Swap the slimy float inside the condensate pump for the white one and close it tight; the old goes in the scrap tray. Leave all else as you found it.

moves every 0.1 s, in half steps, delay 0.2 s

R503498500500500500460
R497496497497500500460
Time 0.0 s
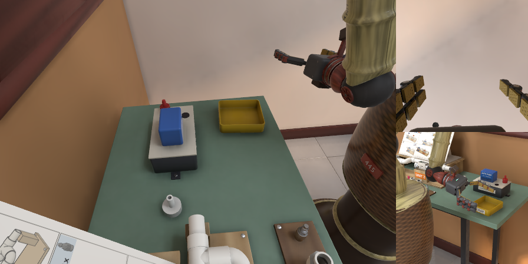C545 R570578409490522597402483493132e553463344

R488492495494500500460
R471484488487500499500
R455478482479500497500
R436472476471500496460
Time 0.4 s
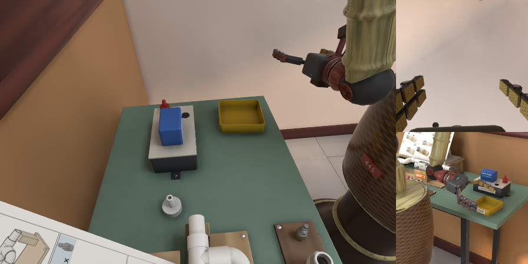C545 R567577407489526596402483494128e555458343

R423468473464500495460
R416466469461500496460
R413464469461500496460
R411470468461500496460
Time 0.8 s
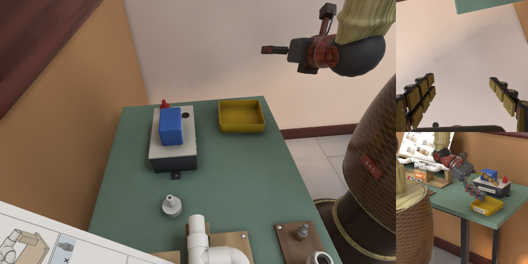C545 R552572402491547588401485498094e570436341

R410476467460500497460
R407484467460500497468
R405492465460500497500
R404498464461500496500
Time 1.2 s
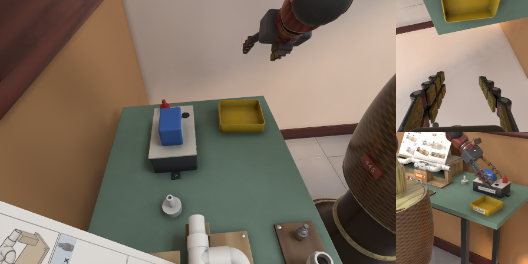C545 R534567395493569572401487502057e581425341

R404498464461500496500
R404500464460498497500
R404500464460498497500
R405500465460500497500
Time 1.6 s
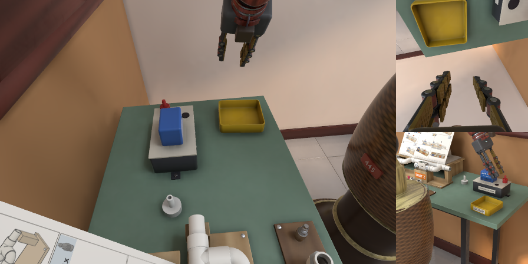C545 R514567388495586551400491505043e579424344

R405500465461500496500
R404502464460500494500
R405502463459500496500
R410506464463500497500
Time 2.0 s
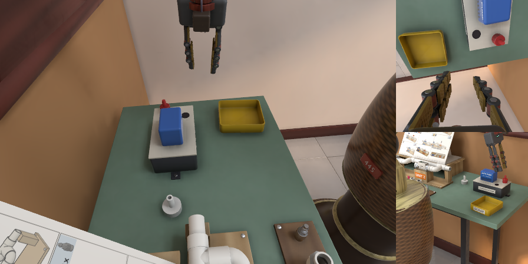C545 R494567381498596527400496506043e571430348

R414512465467500498500
R425522467474500499500
R437526475483500498500
R459526480490500499500
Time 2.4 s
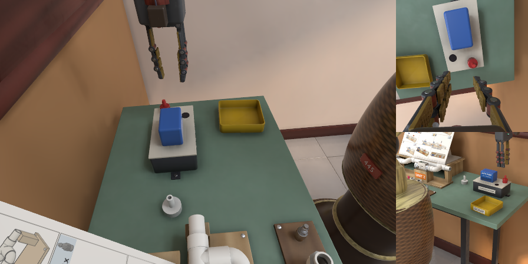C545 R475569374500600504400499507043e560440352

R475520486
R491512492
hold
hold
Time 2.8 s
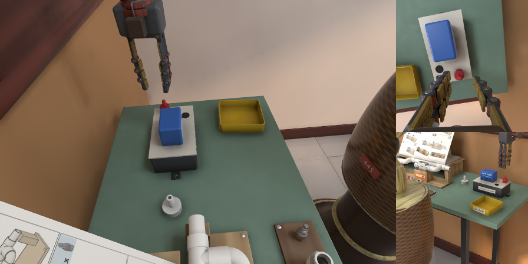C545 R468574371500600500400500507043e554447353

hold
hold
hold
hold
R504494498
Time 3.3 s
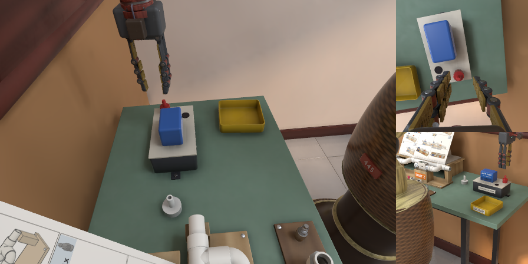C545 R468574371500600500400500507043e554447353

R505494497
hold
hold
R501496498
R503498500500502500496
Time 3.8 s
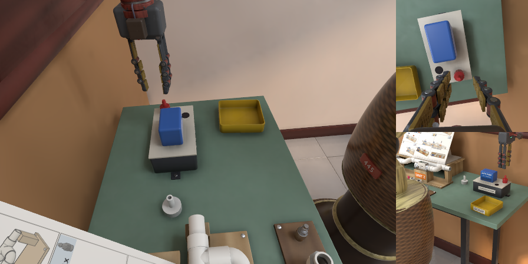C545 R468574371500600500400500507043e554447353

R504506501500506500500
R509518505500512500500
R512536511500520500500
R512550513502528501500
R511552512502534501500
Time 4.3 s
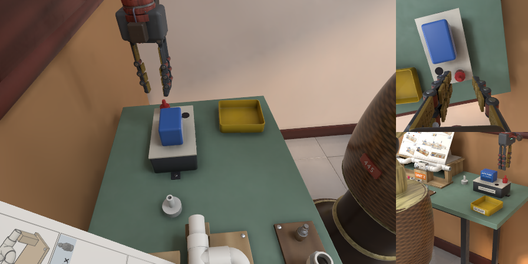C545 R469578372500600500401500515039e553448354

R509546508502536501500
R506536502500536500500
R504532498500530500500
R503526497500522500500
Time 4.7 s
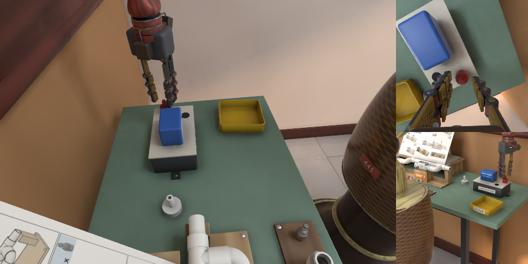C545 R471588374500600500408500539039e550453356

R504524498502514501500
R504516498
R504508498500510500500
R501500498500544500500
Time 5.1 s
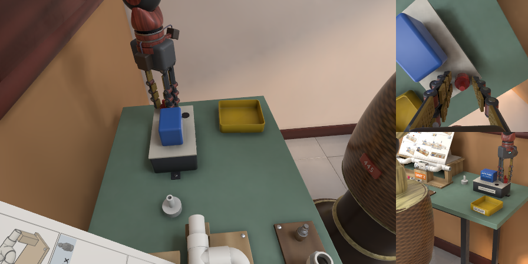C545 R471594374500600500413500549039e548456356

R501498498500580500500
R503496497502598501500
R501494498502602501500
R501494498499604502500
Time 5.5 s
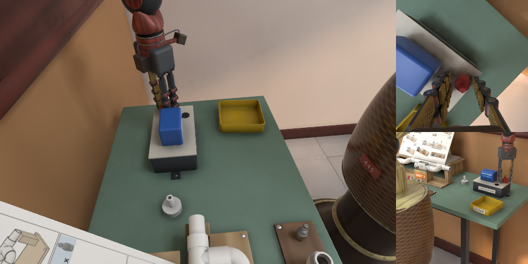C545 R471595374501600500444500583039e548457356

R503496500499604502500
R503498500500602500500
R503496497500602500500
R503496497500602500500
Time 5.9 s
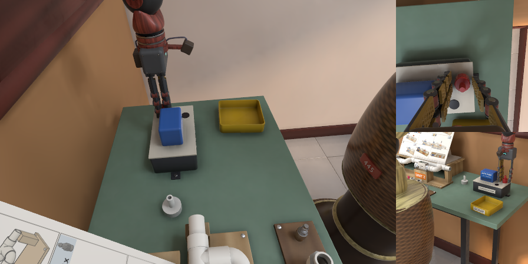C545 R471594374500600500514500599039e548457356

R503496497500602500500
R503496500500602500500
R503496500502604501500
R503496500502604501500
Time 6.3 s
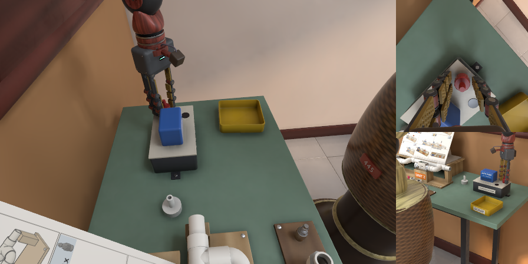C545 R471595374501600500576500565039e548457356

R503496497500594500500
R503496497500558500500
hold
hold
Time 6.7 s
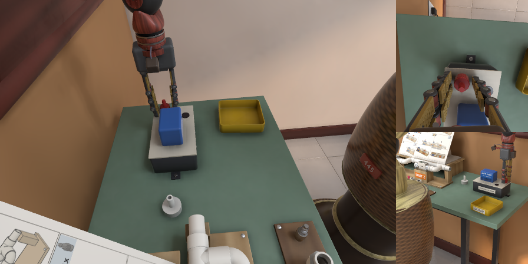C545 R471594374500600500600500509039e548457356

R501496498500500500460
hold
hold
hold
hold
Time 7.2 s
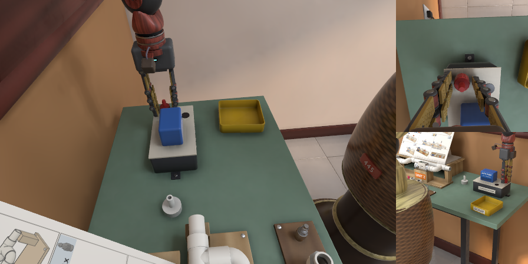C545 R471595374501600500600499508038e548457356

hold
hold
hold
hold
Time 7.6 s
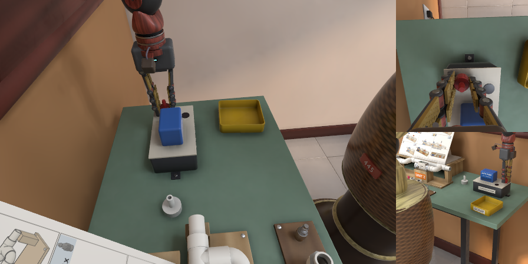C545 R471595374501600500600499508026e548457356

R503496500499474502500
R503496500499432502500
R501496498500402500500
R503496497500394500500
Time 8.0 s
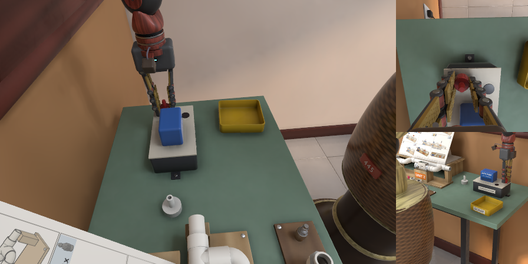C545 R471595374501600500598499520025e548457356

R503496497500394500500
R503496497500392500500
R503496497500392500500
R503496497500392500500
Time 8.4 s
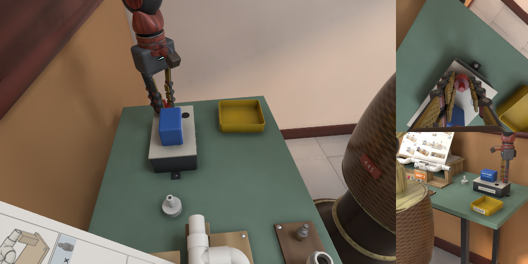C545 R471594374501600500558499581025e548457356

R503496497500392500500
R503496497500392500500
R503496497500394500500
R503496497498394499500
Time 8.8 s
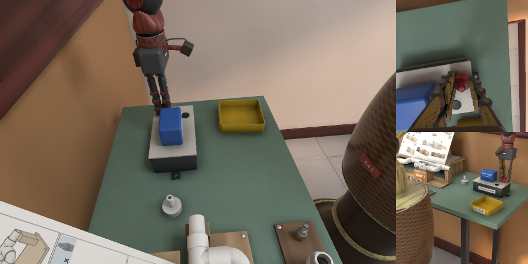C545 R471594374500600500486500599025e548457356

R503496497498392499500
R504496495500392500500
R504496495500392500500
R504496495501392498500
